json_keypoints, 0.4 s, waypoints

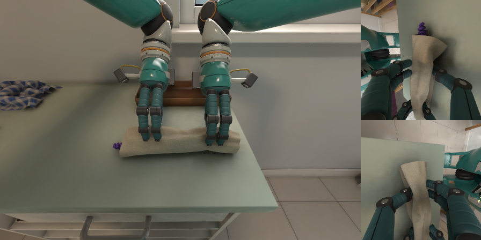R 382 -70 831, -61 1 -79, -79 1 61, 15, tips 0 -16 145, 12 16 146, -12 17 147. L 392 55 837, -65 2 -76, 76 -1 -65, 35, tips 0 27 145, 12 -26 147, -12 -26 147. Base. Head 0 42. Camera 192 0 1050, 74 0 -67, 0 -100 0
{"right": {"points": [455.8, -70.6, 926.4, 396.4, -69.8, 820.6, 368.5, -69.5, 842.2], "thumb": [0.0, -16.2, 145.0], "index": [11.5, 15.6, 146.4], "middle": [-11.5, 16.8, 146.6]}, "left": {"points": [469.2, 52.6, 928.5, 412.6, 54.9, 819.1, 370.5, 55.4, 854.9], "thumb": [0.0, 26.8, 145.2], "index": [11.5, -25.6, 146.7], "middle": [-11.5, -25.6, 146.6]}, "base": [0.0, 0.0, 0.000], "head": [-0.002, 0.733]}

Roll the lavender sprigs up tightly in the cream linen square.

{"right": {"points": [435.5, -70.4, 936.9, 397.5, -69.7, 821.8, 367.8, -69.4, 836.5], "thumb": [0.0, -17.2, 145.0], "index": [11.5, 11.4, 146.4], "middle": [-11.5, 15.9, 146.7]}, "left": {"points": [447.4, 54.2, 945.4, 415.1, 55.5, 826.2, 364.1, 56.0, 854.3], "thumb": [0.0, 27.5, 145.2], "index": [11.5, -27.4, 146.8], "middle": [-11.5, -26.4, 146.6]}, "base": [0.0, -0.2, 0.000]}
